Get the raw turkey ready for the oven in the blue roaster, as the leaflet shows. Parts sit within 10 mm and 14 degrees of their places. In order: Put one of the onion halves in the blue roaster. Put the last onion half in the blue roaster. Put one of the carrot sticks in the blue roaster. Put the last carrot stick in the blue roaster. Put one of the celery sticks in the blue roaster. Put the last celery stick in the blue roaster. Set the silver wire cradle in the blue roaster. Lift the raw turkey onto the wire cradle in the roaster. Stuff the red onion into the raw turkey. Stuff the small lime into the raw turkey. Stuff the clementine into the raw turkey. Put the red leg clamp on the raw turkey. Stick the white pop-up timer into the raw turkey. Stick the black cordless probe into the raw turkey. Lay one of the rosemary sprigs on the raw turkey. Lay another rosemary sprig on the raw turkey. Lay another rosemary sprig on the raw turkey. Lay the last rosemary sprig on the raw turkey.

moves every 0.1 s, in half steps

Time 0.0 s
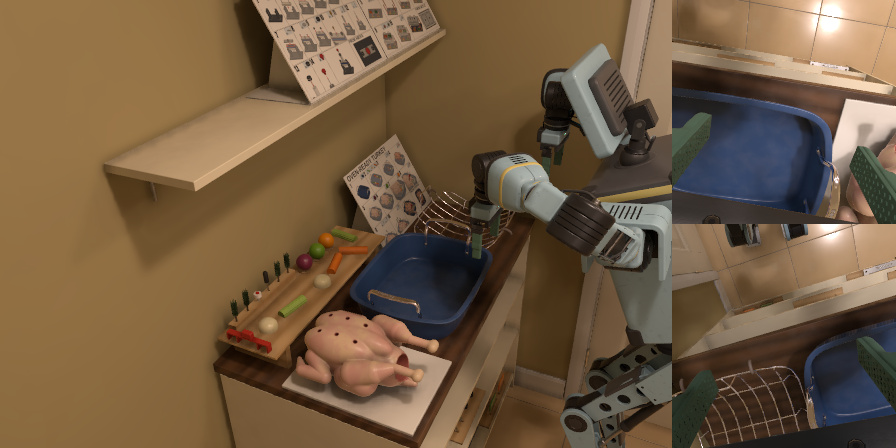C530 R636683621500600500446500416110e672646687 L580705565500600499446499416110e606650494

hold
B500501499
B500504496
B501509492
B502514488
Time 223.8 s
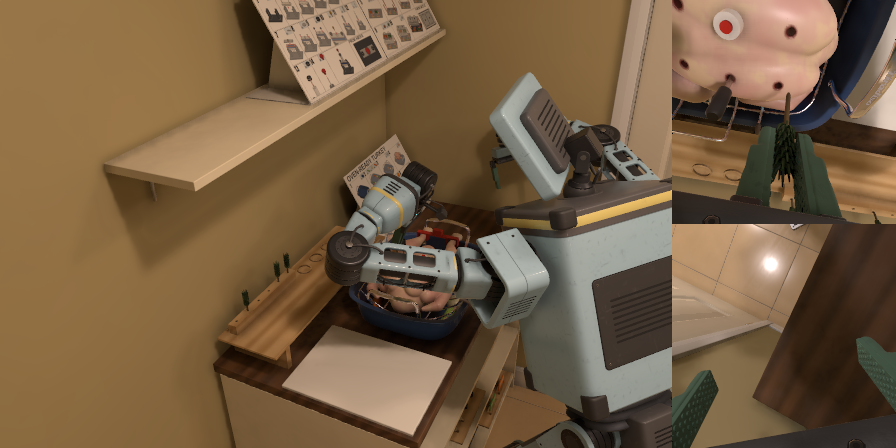C530 R631723689519596479403515484110e679678650 L525716591472595514450498413015e493682526

L509506513
L501512511
L494516505
L490518503
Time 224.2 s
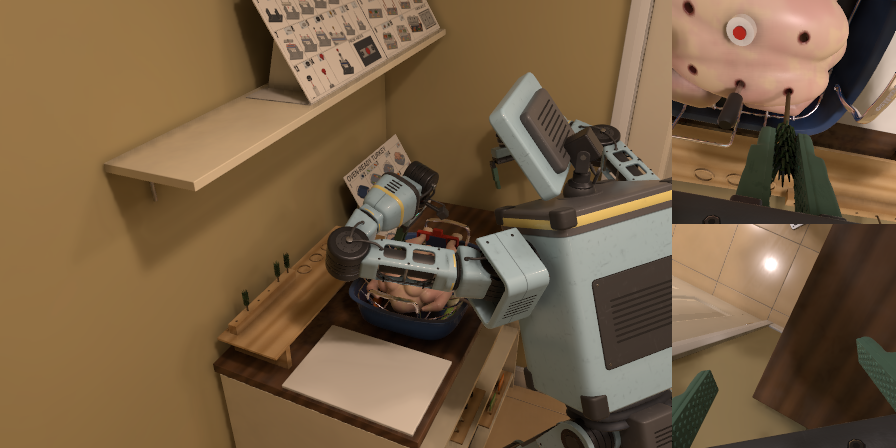C530 R631723689519596479403515484110e679678650 L526718594472595512451497413015e493682529

L492520502
L495520503
L498522501
L502526499
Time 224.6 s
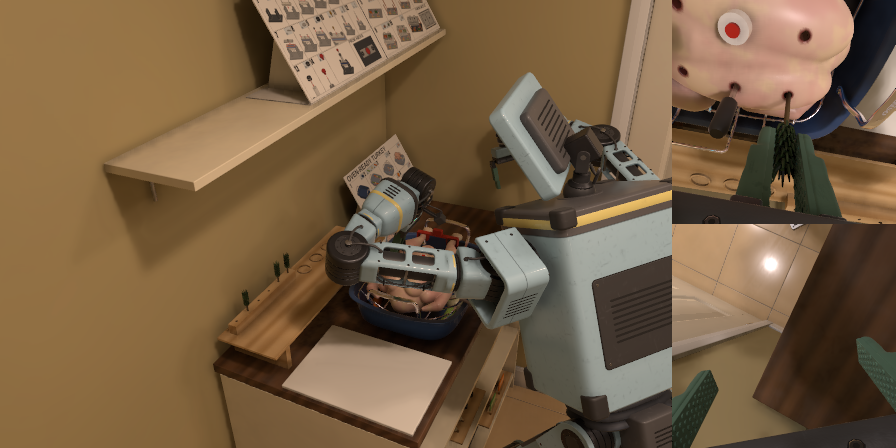C530 R631723689519596479403515484110e679677650 L525722595472595512451497413015e493684528

L502528499
L502524499
L499516498
hold
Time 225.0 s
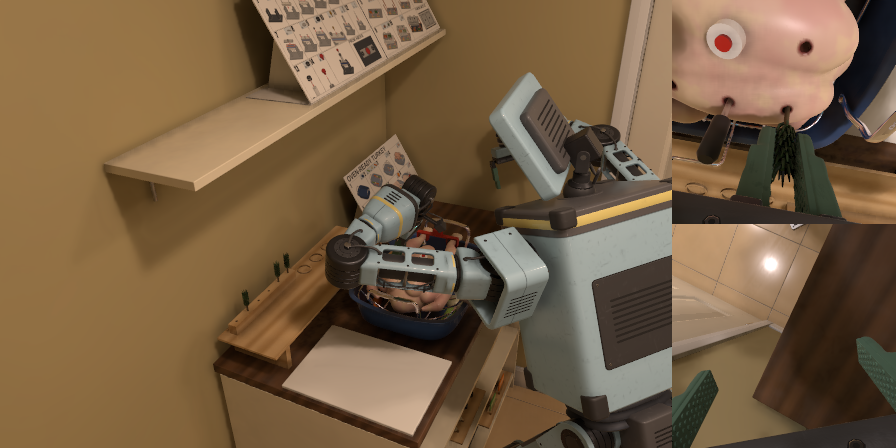C530 R631723689519596479403515484110e679678650 L525728594472595512451497413015e493686528

L500500500
hold
L500500500500500500519
hold
hold
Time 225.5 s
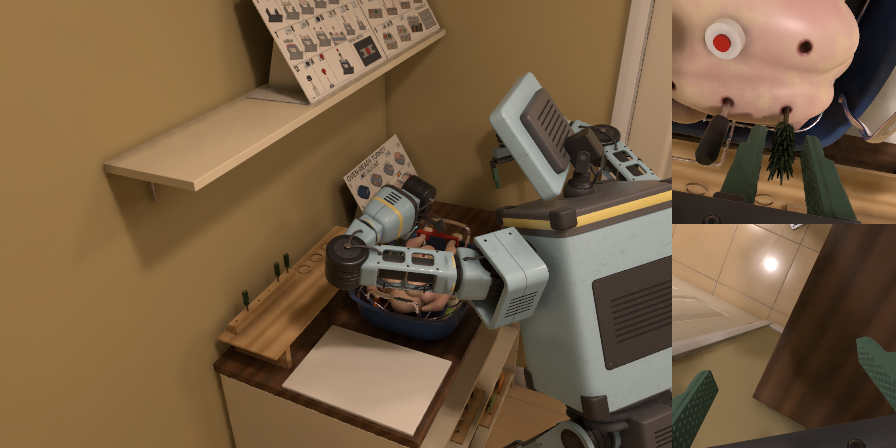C530 R631723689519596479403515484110e679678650 L525728594472595512451497413034e493686528

hold
L500498500
L502486499
L504472498e503484501
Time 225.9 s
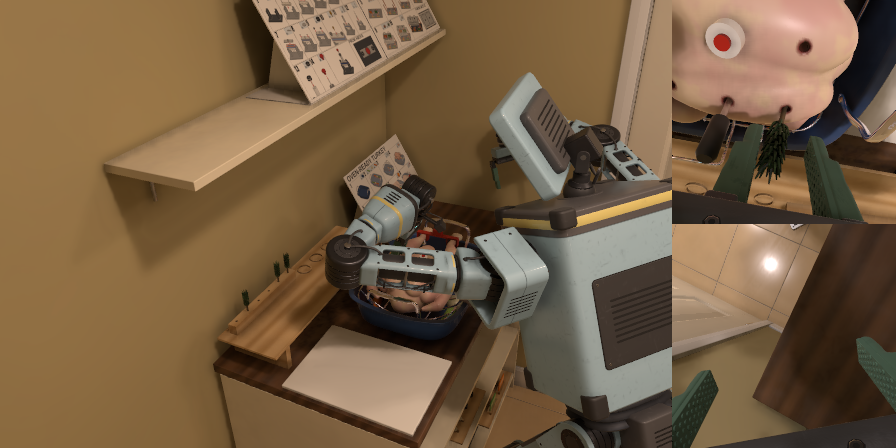C530 R631723689519596479403515484110e679678650 L525727594472595512451497413034e493686528

L497454495e503480496
L482446491e503484487
L449464483e499502458
L415490478499500498500
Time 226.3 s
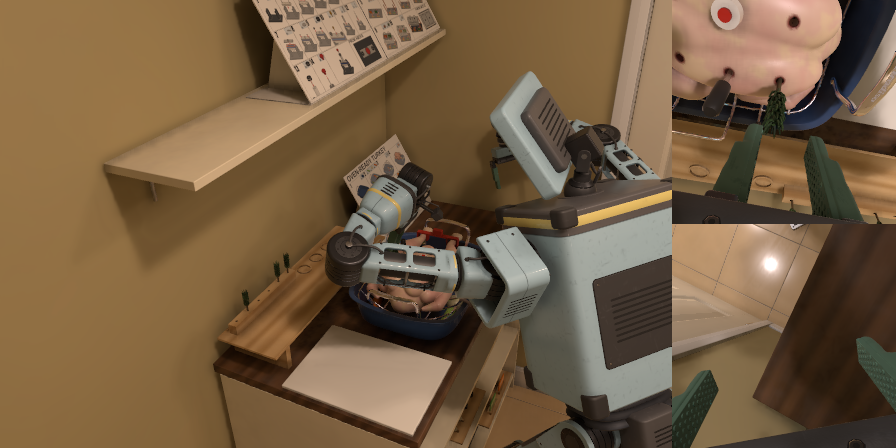C530 R631723689519596479403515484110e679677650 L521717592472595512451497413034e493683524

L399504472
L397506473501500497500
L398506475501498497500
L400506474
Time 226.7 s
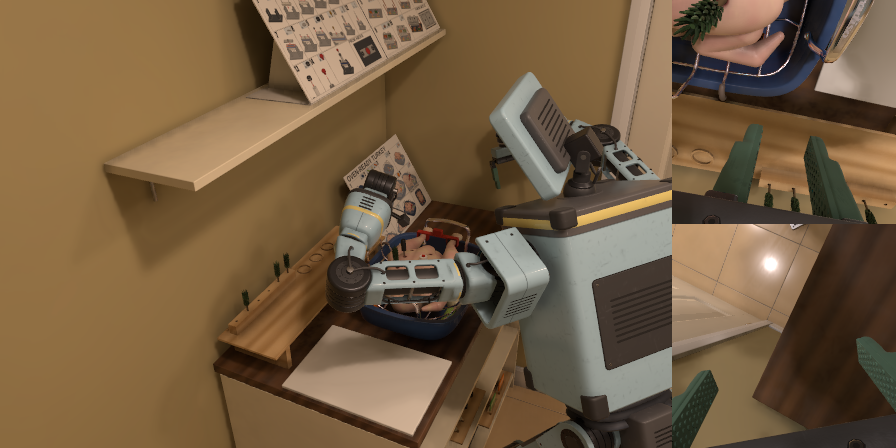C530 R631723689519596479403515484110e679677650 L499718587475596512451498413034e493690509

L400506474499500498500
L397506473
L397506473
L400506474499498498500
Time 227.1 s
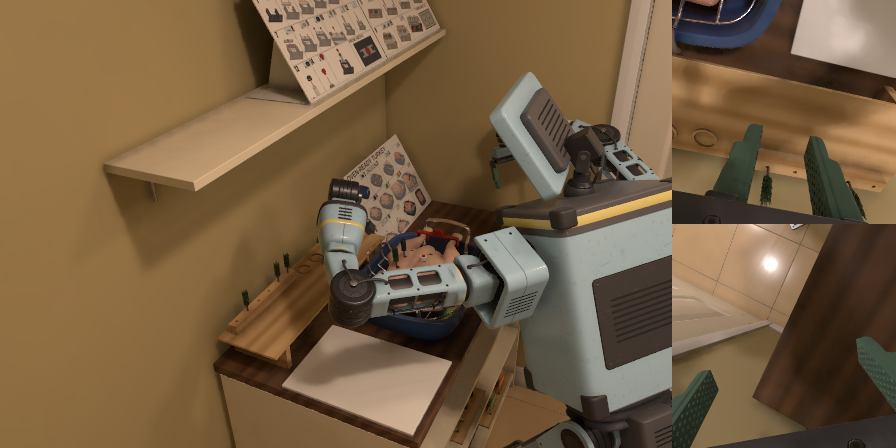C530 R631723689519596479403515484110e679677650 L477720581476597511451498413034e495693502

L400506474
L400506474
L400506474502500499500
L398506475501500497500
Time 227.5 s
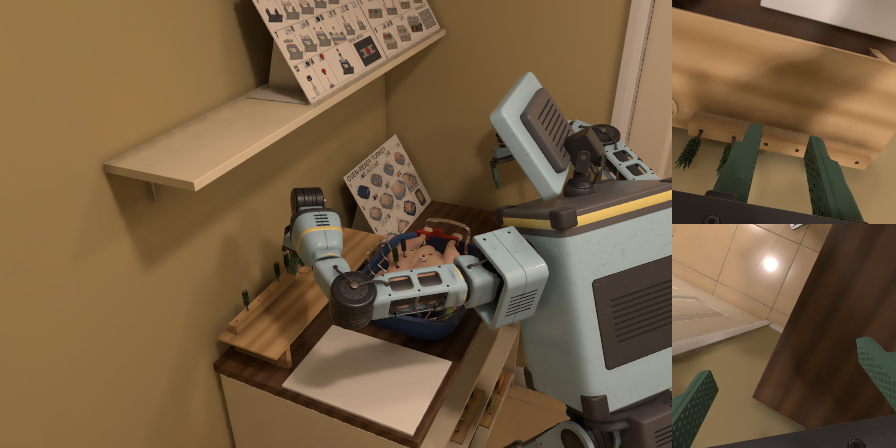C530 R631723689519596479403515484110e679677650 L456721575479597511452499412034e495693501

L398506475499498498500
L402506478
Re501500502 L411506480500500500500e495486534
L424504482500500500500
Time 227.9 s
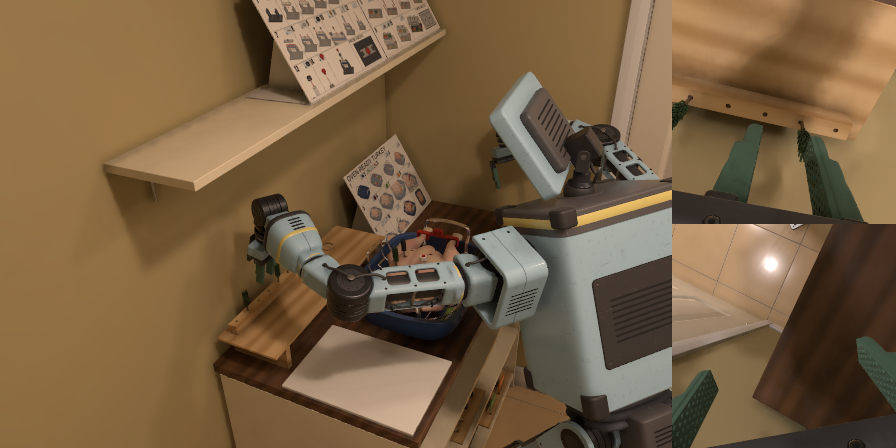C530 R631723689519596479403515484110e680677650 L435723569481598510452500412034e494692507

L445500488
L463502494
L481500498
L494500501500500500500
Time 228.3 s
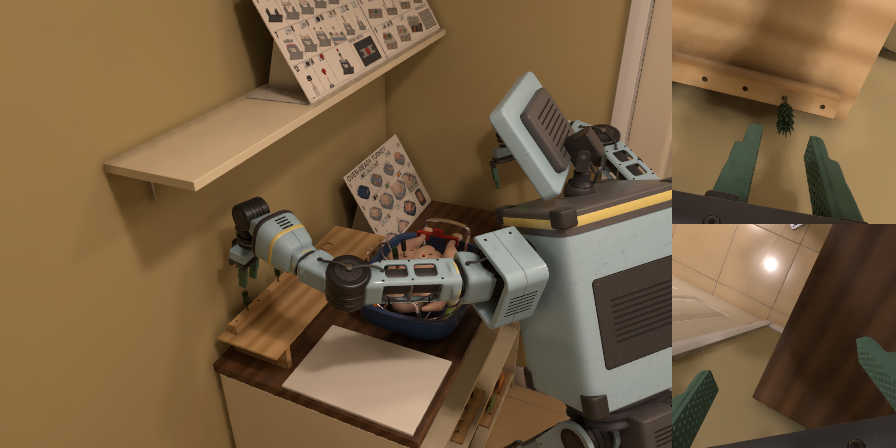C530 R631723689519596479403515484110e679677650 L426723567481598511452500412034e493690512

hold
hold
L496510502
L492522502
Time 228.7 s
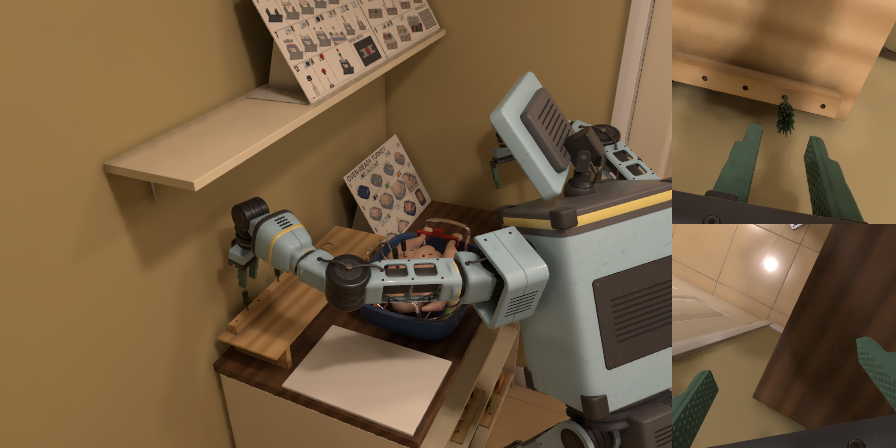C530 R631723689519596479403515484110e679677650 L426724567481598511452500412034e493690513

L487540504
L484550508
L486554507
L487552506
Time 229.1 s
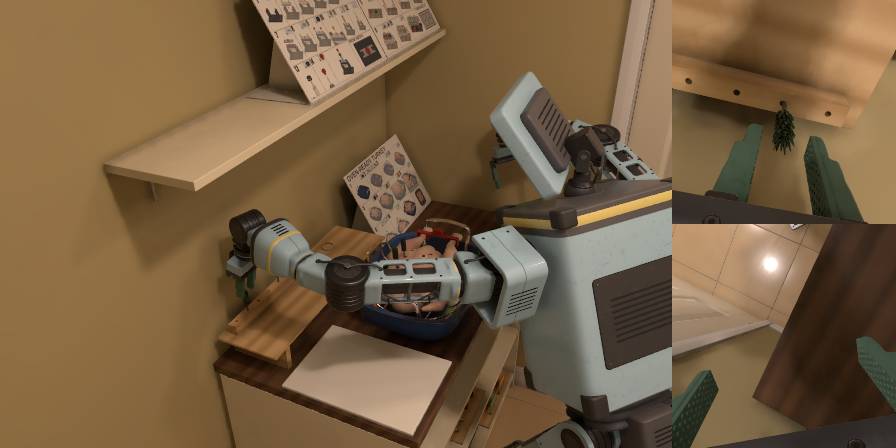C530 R631723689519596479403515484110e679677650 L423734569482598511452500412034e493692515

L490542503
L493530504
L496514502
hold
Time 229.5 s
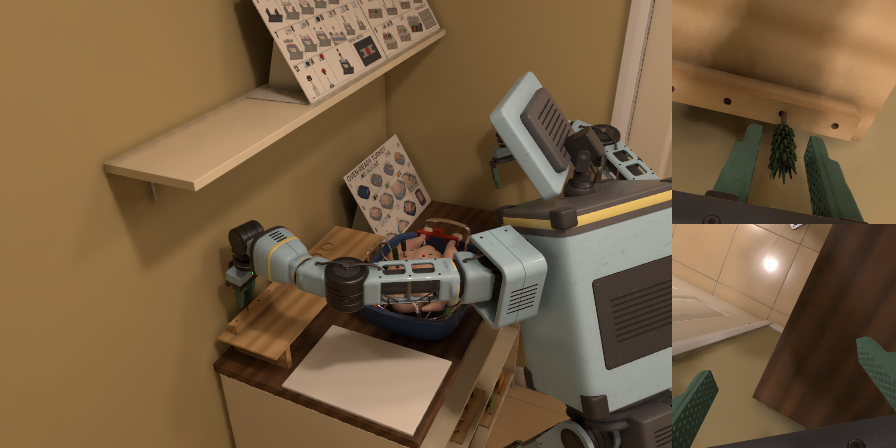C530 R631723689519596479403515484110e679677650 L422741569482598511452501412034e492693516

hold
L500500500500498500497
hold
L500500500500500500497
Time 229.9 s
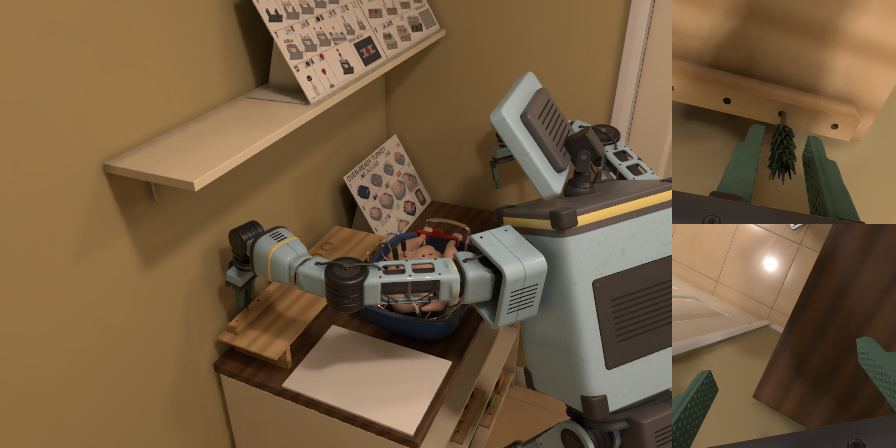C530 R631723689519596479403515484110e679677650 L421741569481598511453501412028e492693516

hold
L500500500500500500497
hold
L500500500500500500497
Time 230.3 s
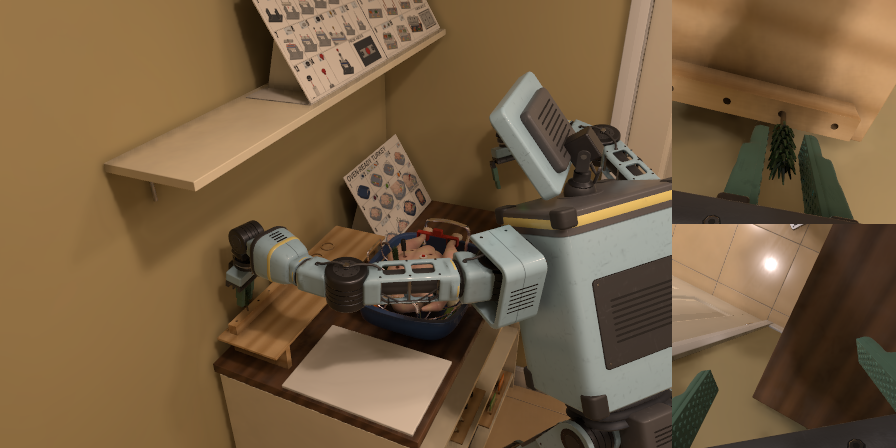C530 R631723689519596479403515484110e679677650 L421741569481598511453501412022e492693516

hold
L500500500500500500497
hold
L500500500500500500497
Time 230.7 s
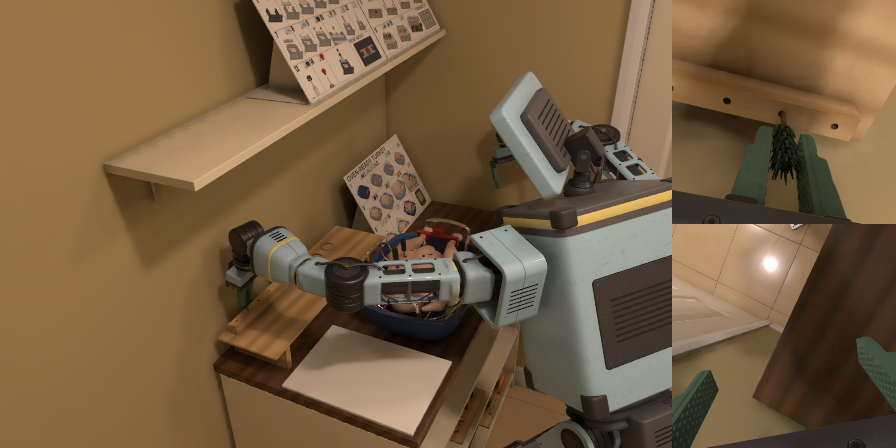C530 R631723689519596479403515484110e679677650 L422741570482598511452501412017e492693516

hold
L501500497498500501497
hold
L498494496
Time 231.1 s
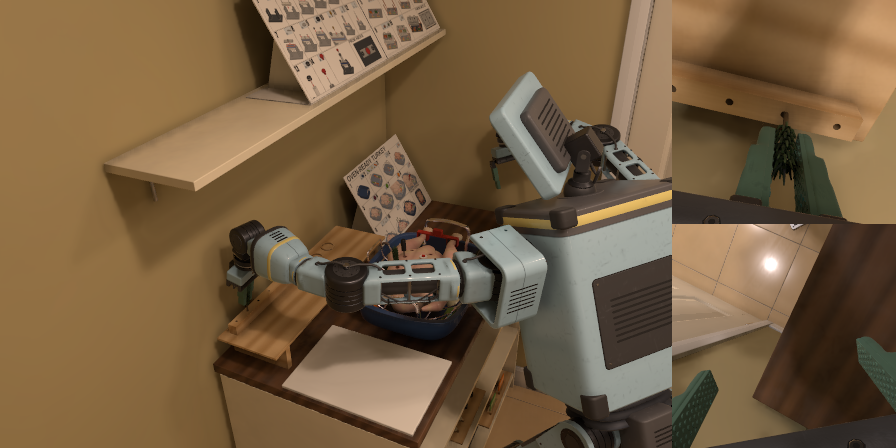C530 R631723689519596479403515484110e679677650 L422741570481598511452500412016e492693516

L498486496
L498474496
L499462498
L499460498
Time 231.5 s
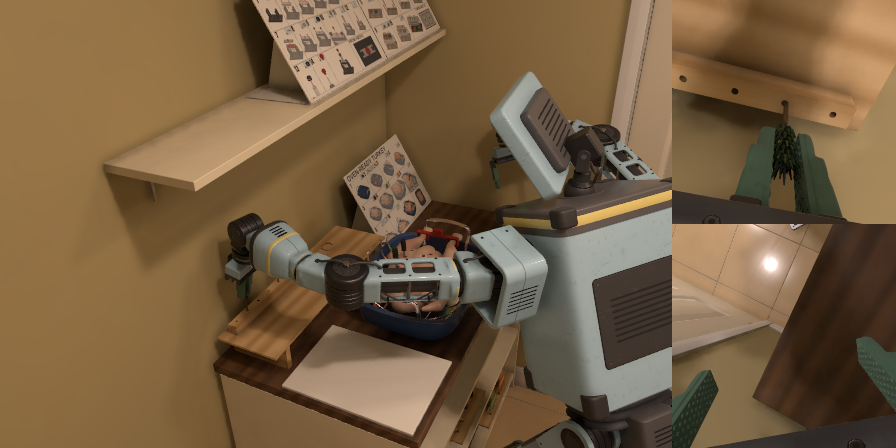C530 R631723689519596479403515484110e679677650 L422734569481598511452501412016e492692517

L499468498
L500480500500500500500
hold
hold
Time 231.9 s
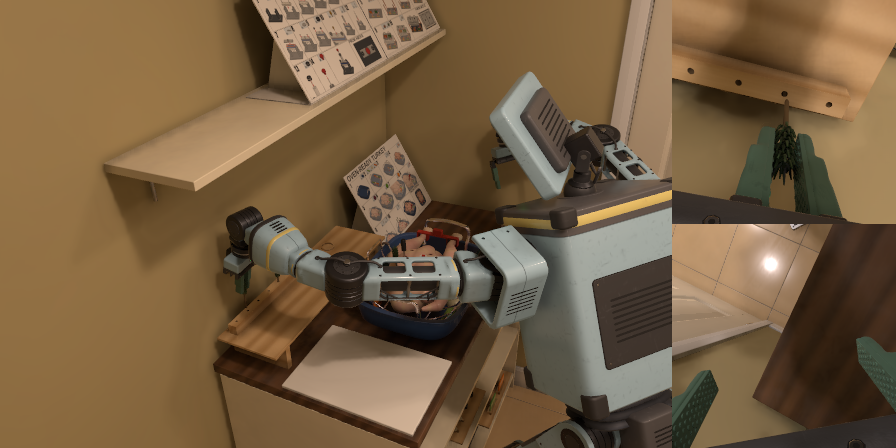C530 R631723689519596479403515484110e679677650 L422731569481598511453500412016e492691517

L500500500
hold
L507498501
L520498504
L541496506
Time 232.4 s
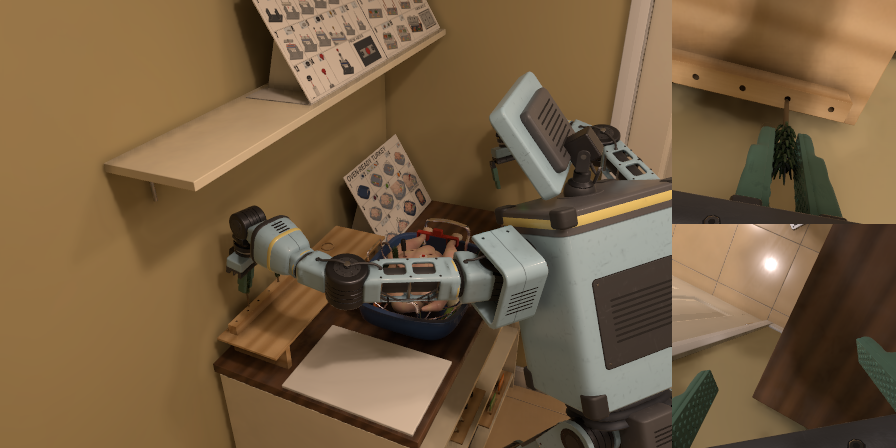C530 R631723689519596479403515484110e679677650 L424730570481598510453500412016e492691516

L563492509
L581488511
L597488514499502498500
L606488514
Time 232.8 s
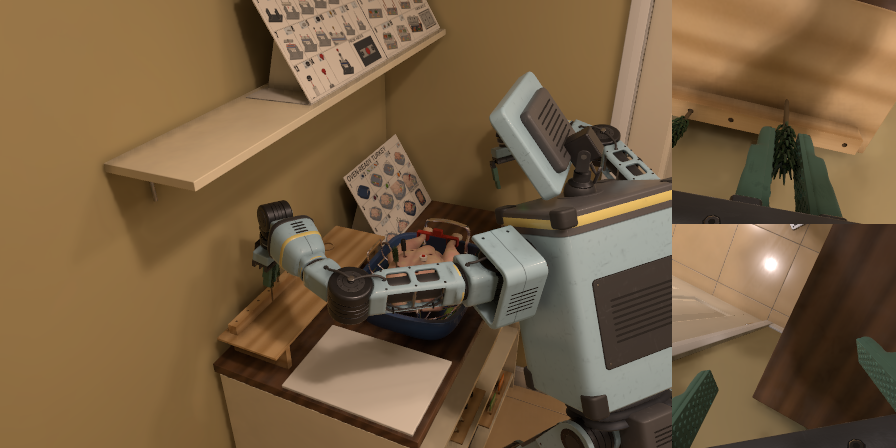C530 R631723689519596479403515484110e679677650 L443728572481598510452499412016e494693505

L608488515
L608486515
L608486515
L608486515498502496500
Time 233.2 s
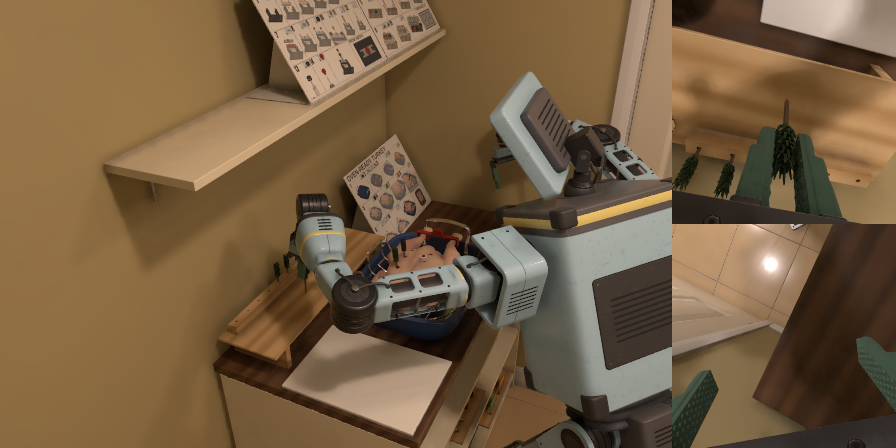C530 R631723689519596479403515484110e679677650 L465725575480598510452499412016e496694498

L608488515
L606488516
L608486515
L608486515
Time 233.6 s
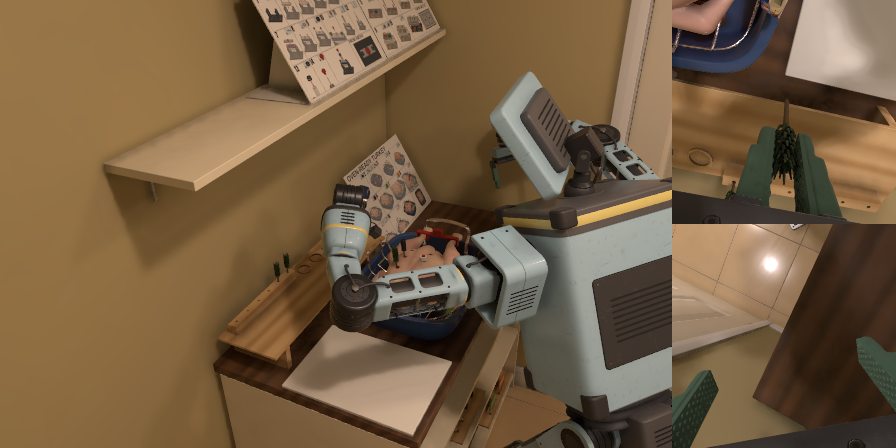C530 R631723689519596479403515484110e679677650 L488722578481598510451499413016e496694499

L608488515497502499500
Re501500502 L608488515496502497500e491482540
L608486515e492476547
Re501500502 L609484517e491472554
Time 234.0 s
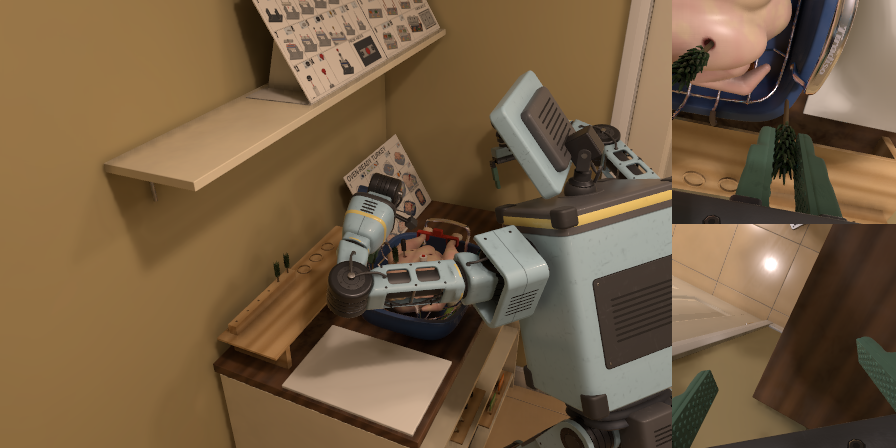C530 R631723689519596479403515484110e679677650 L511719581481598509451498413016e494690507

L608488515e494470564
L603486513e496468569
L591486512499500498500e500466567
L572492511e502472557
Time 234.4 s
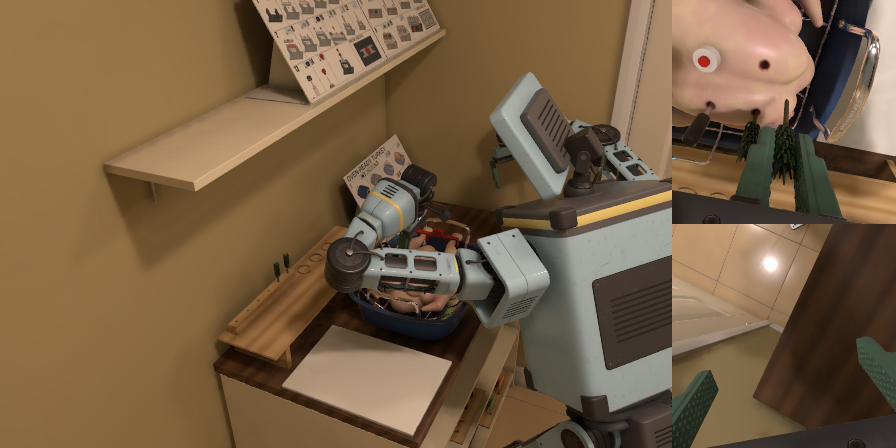C530 R631723689519596479403515484110e679677650 L531717584481598509451498413016e493684520

L551494508e505478545
L531496504499502498500
hold
L503500501
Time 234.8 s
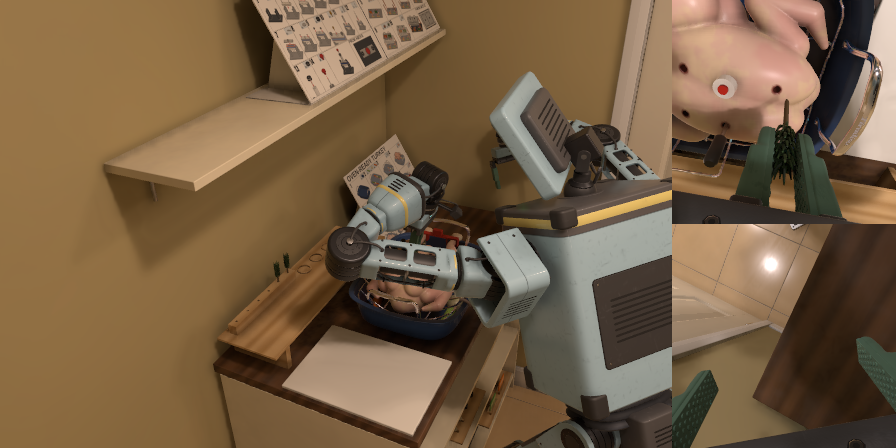C530 R631723689519596479403515484110e679677650 L537716585481598508450498413016e494681527

hold
hold
hold
L509500504
L517502507
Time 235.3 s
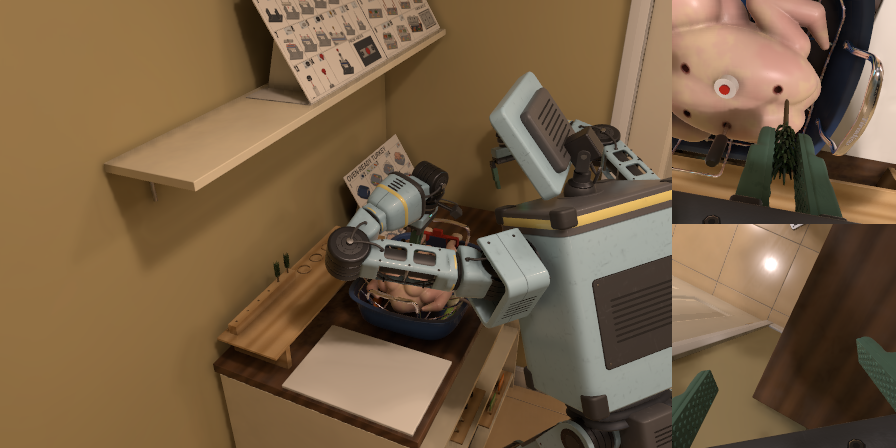C530 R631723689519596479403515484110e679677650 L537716585481598508450498413016e494680528

L515508508
L505514506
L496518504502500499500
L493518504
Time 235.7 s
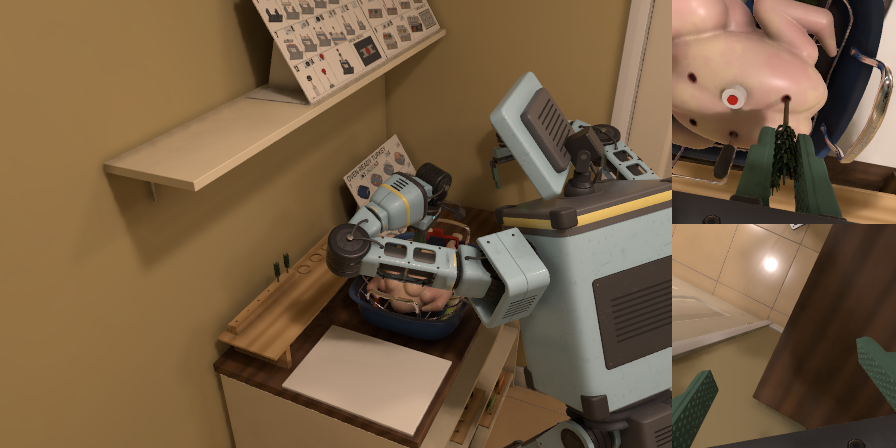C530 R631723689519596479403515484110e679677650 L539719587482598509450498413016e494681530

L493518504
L496520502
L497524499
L499526498
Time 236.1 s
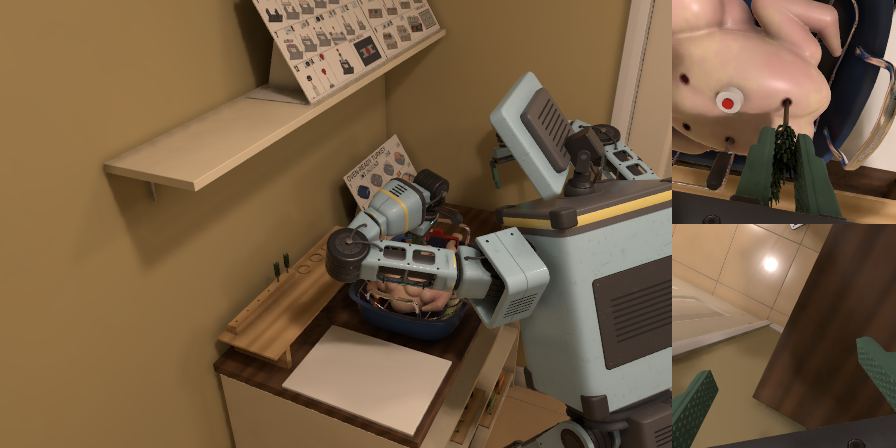C530 R631723689519596479403515484110e679677650 L538723587482598509450499413016e493683529

L502526499
L502524499
L502514499
L500506500
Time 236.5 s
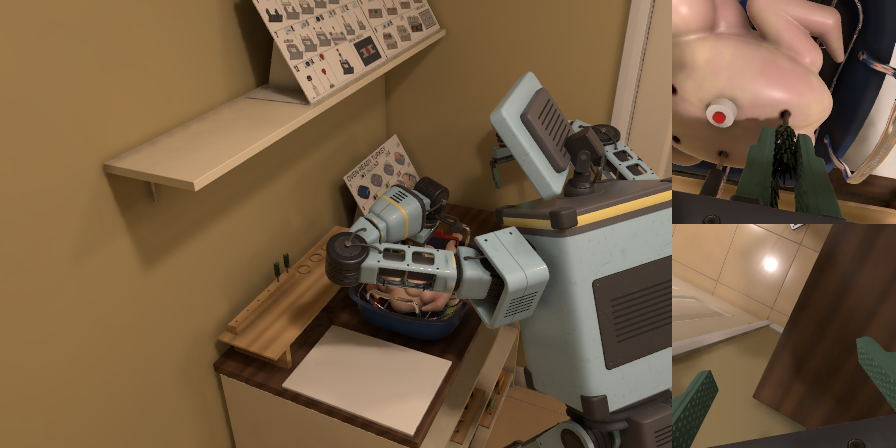C530 R631723689519596479403515484110e679677650 L538728587482598509450499413016e493685528

hold
L500500500
L500500500500500500518
hold
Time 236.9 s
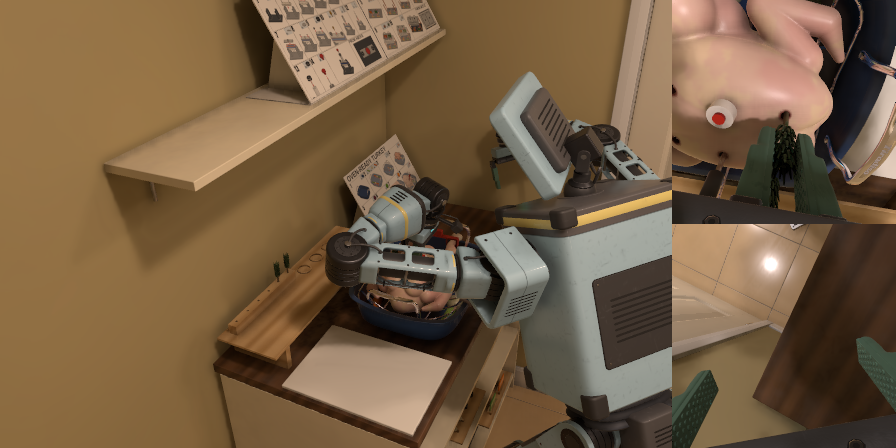C530 R631723689519596479403515484110e679677650 L538728587482598509450499413018e493685528

hold
hold
L500496500
L502486499
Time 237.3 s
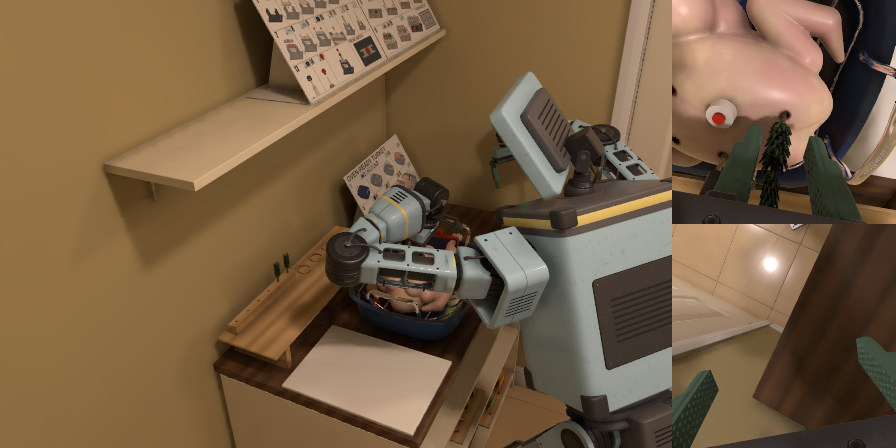C530 R631723689519596479403515484110e679677650 L538728587482598509450499413034e493685528

L502472499
L499452498e504476498
L491434500500502500500
L463430503501504502500
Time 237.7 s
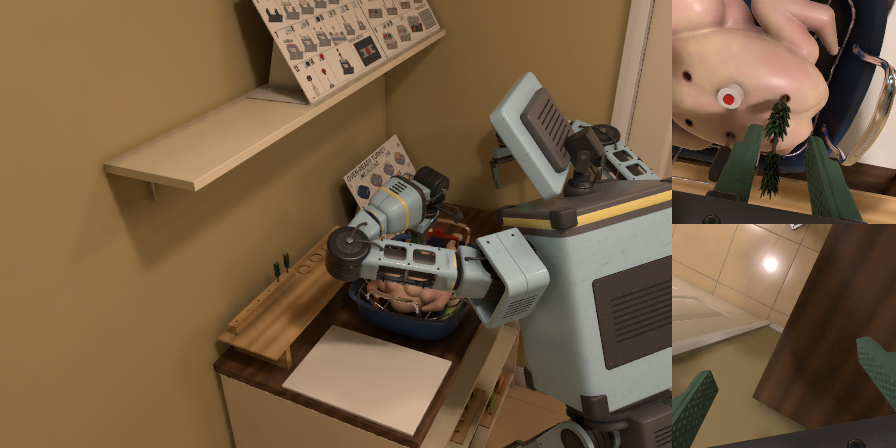C530 R631723689519596479403515484110e679677650 L537718587482598509450499414034e494681528

L435436508502506504500
L411454511504508503500
L401472512504508503500
L394488513503508505500
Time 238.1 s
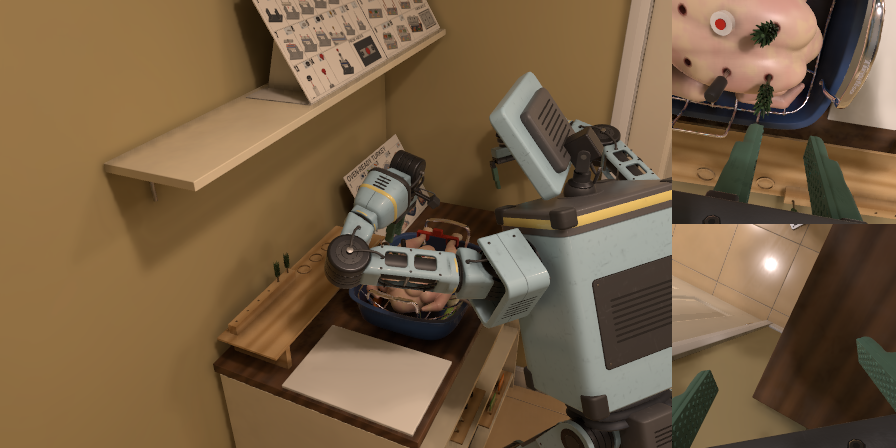C530 R631723689519596479403515484110e679677650 L523708588481597512446500416034e493683520

L395496514503508505500
L395500514504508504500
L393500514504510504500
L393500514505510506500
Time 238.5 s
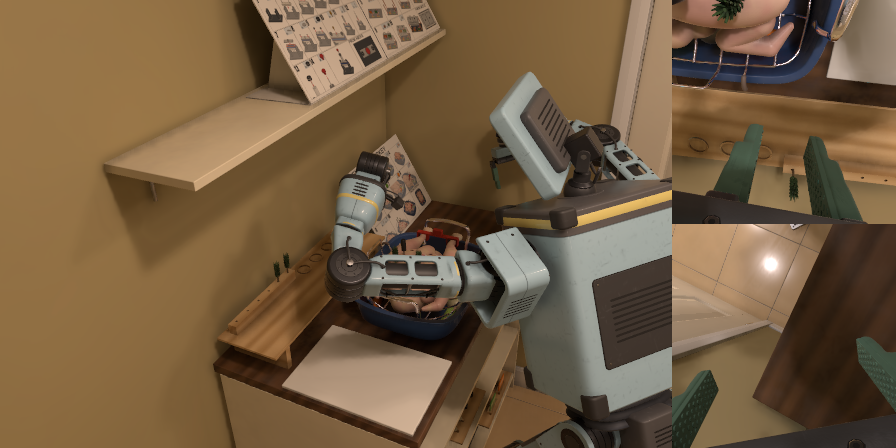C530 R631723689519596479403515484110e679677650 L498707591480597515440500420034e493687514

L395500514505508506500
L395500514503508505500e503498496
L394502515503508505500
L395508514505508506500
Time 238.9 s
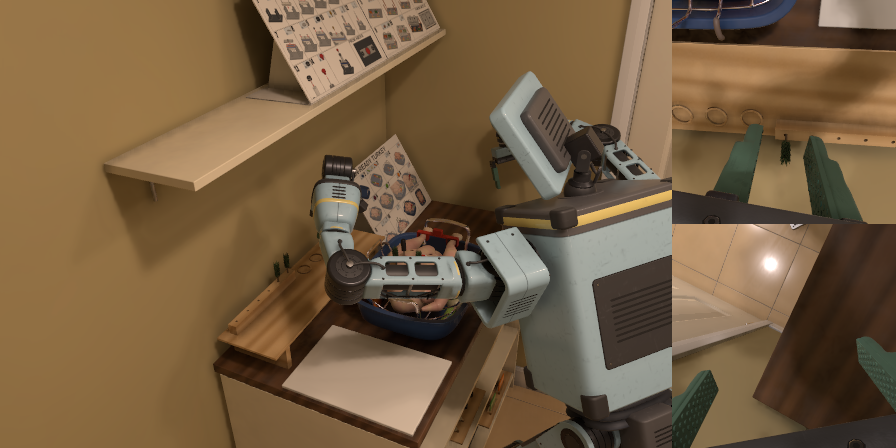C530 R631723689519596479403515484110e679677650 L475707594479596519435500424034e493687514

L397520514504508504500
L402534514503508505500
L411548513503508505500
L425554511503506505500
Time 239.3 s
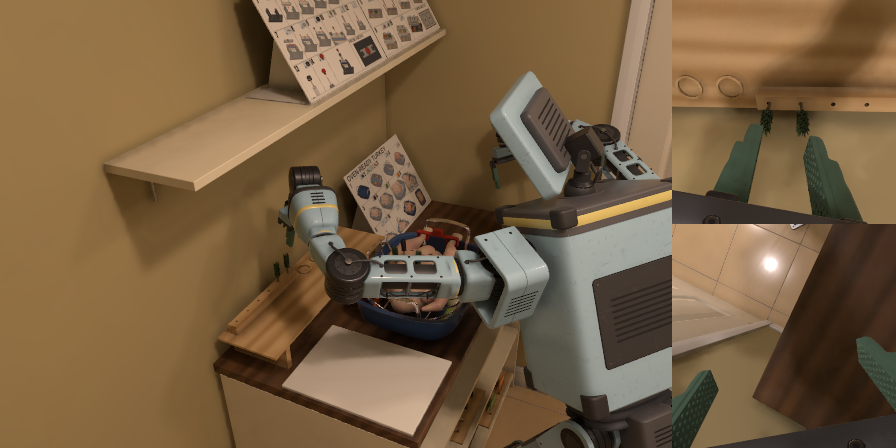C530 R631723689519596479403515484110e679677650 L455714597478595522430500429034e493688516

L442554509
L461544506502502504500
L476530505
L487514502
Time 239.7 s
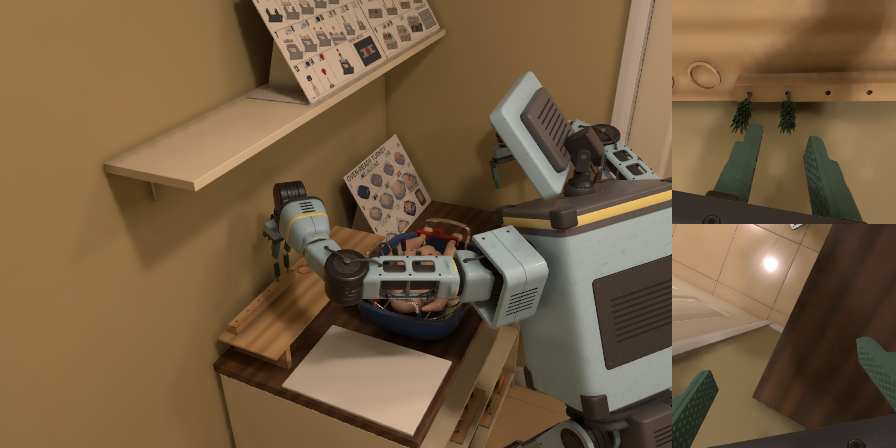C530 R631723689519596479403515484110e679677650 L445723598477594524429500430034e492690518

L496504502
hold
hold
L497512504
L494524505
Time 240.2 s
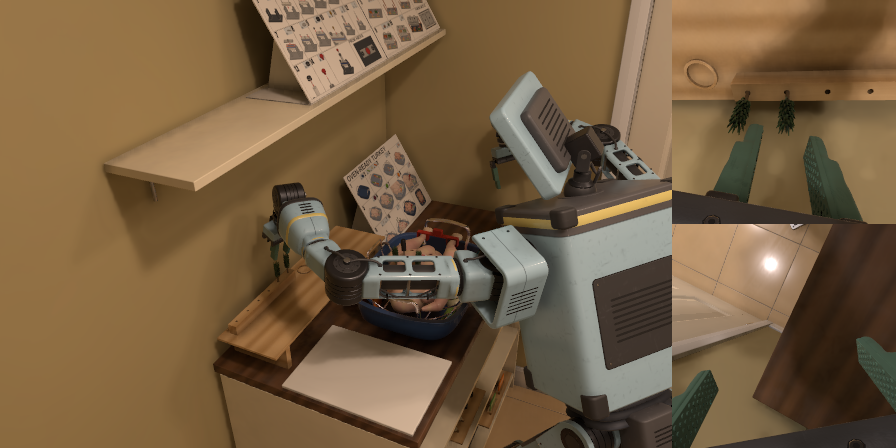C530 R631723689519596479403515484110e679677650 L445724598477594524429500430034e492690518

L487540509
L483550511
L484554513
L486550512e500504509
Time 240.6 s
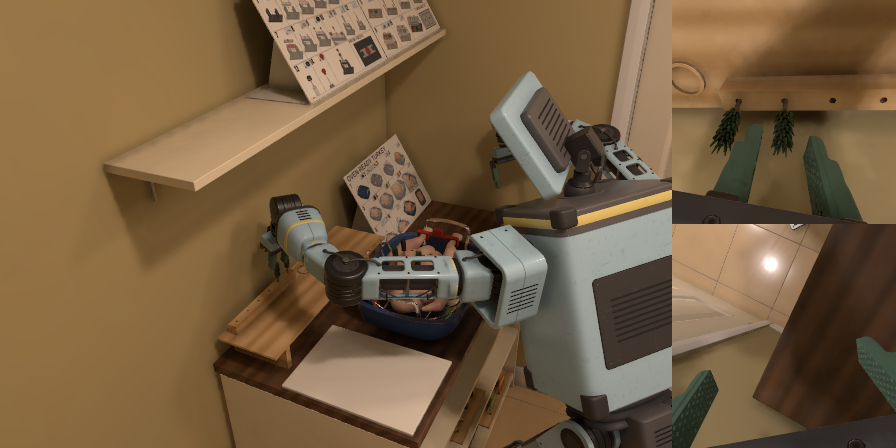C530 R631723689519596479403515484110e679677650 L442734601477594524429500430034e492693521

L489540510
L492526506
L497514504
hold
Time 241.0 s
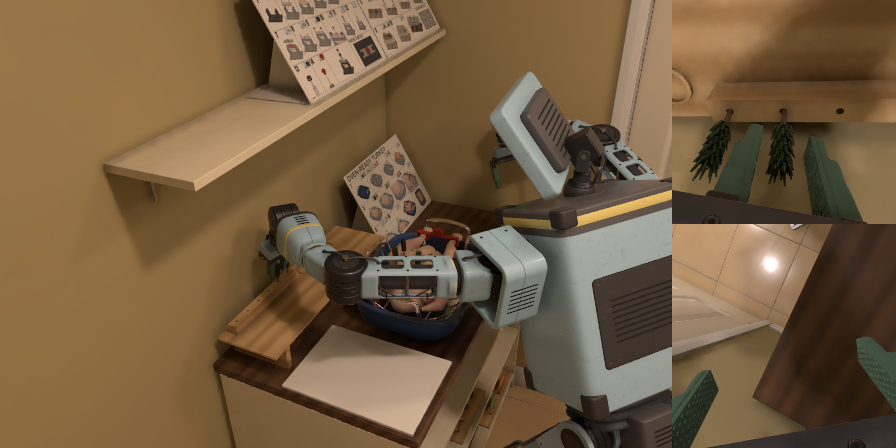C530 R631723689519596479403515484110e679677650 L440740602477594524429500430034e492693522

hold
L500500500500500500497
hold
L500500500500500500497
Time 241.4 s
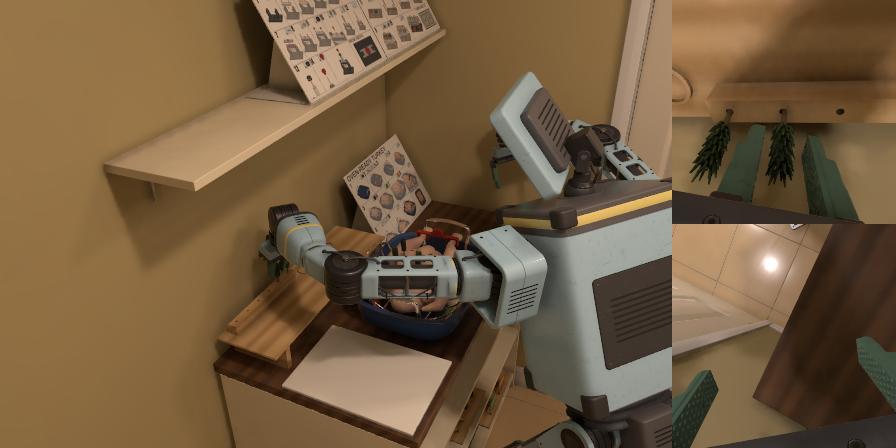C530 R631723689519596479403515484110e679677650 L440740602477594524429500430031e492693522

hold
L500500500500500500497
hold
L500500500500500500497
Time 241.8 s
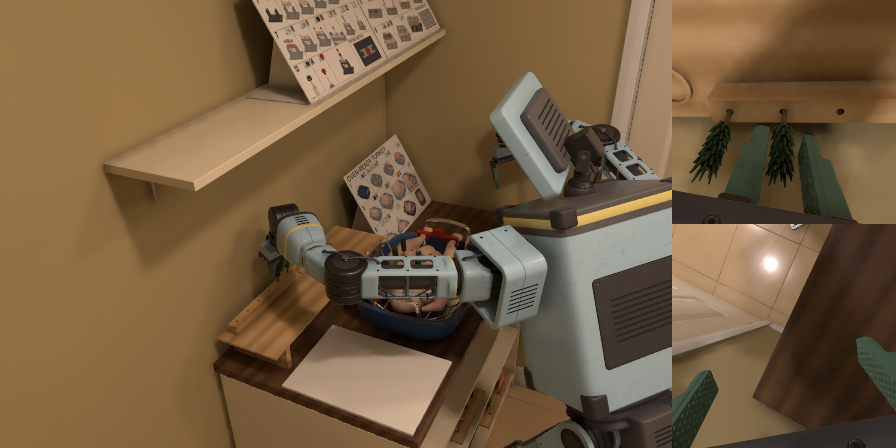C530 R631723689519596479403515484110e679677650 L440740602477594524429500430025e492693522

hold
L500500500500500500497
hold
L500500500500500500497
